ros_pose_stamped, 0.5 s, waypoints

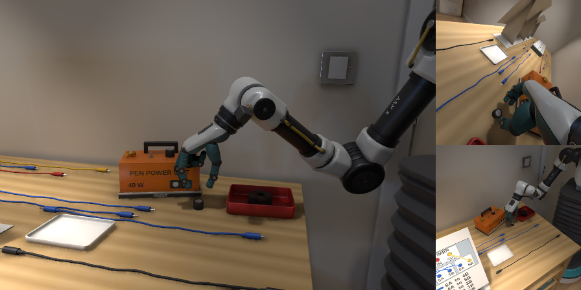R 477 -330 884, 0 0 -100, 99 -14 0, 32, tips 15 23 124, 24 71 126, 7 70 125, -10 40 66, -21 39 60. Base. Camera 540 362 1138, -15 -96 -23, -99 14 3
pose: {position: {x: 0.4767, y: -0.3296, z: 0.8837}, orientation: {x: -0.755, y: -0.656, z: 0.000, w: 0.001}}
gripper: {position: 0.0324}
thumb: {thumb_x: 0.0153, thumb_y: 0.0233, thumb_z: 0.1242}
index: {index_x: 0.0240, index_y: 0.0709, index_z: 0.1256}
middle: {middle_x: 0.0066, middle_y: 0.0705, middle_z: 0.1252}
ring: {ring_x: -0.0098, ring_y: 0.0401, ring_z: 0.0658}
little: {little_x: -0.0215, little_y: 0.0388, little_z: 0.0598}
base: {forward: 0.0000, left: 0.0000, turn_left: 0.000}

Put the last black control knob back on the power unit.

pose: {position: {x: 0.4773, y: -0.3289, z: 0.8353}, orientation: {x: -0.755, y: -0.656, z: -0.001, w: 0.001}}
gripper: {position: 0.0327}
thumb: {thumb_x: 0.0154, thumb_y: 0.0232, thumb_z: 0.1243}
index: {index_x: 0.0241, index_y: 0.0718, index_z: 0.1258}
middle: {middle_x: 0.0065, middle_y: 0.0709, middle_z: 0.1254}
ring: {ring_x: -0.0098, ring_y: 0.0401, ring_z: 0.0656}
little: {little_x: -0.0215, little_y: 0.0395, little_z: 0.0595}
base: {forward: -0.0001, left: -0.0002, turn_left: 0.000}
